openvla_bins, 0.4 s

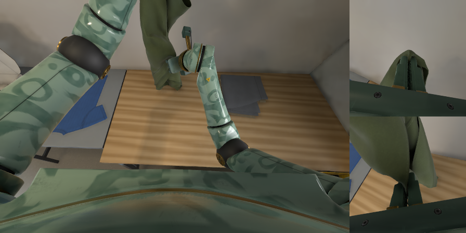R -7 -225 558, -39 -30 87, 87 -43 24, 4. L -55 -444 311, -23 -66 71, 97 -21 12, 4. Base. Camera 1454, 0 -49 -87

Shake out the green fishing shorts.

139 114 98 128 131 135 15 102 137 158 119 142 154 0 128 128 128
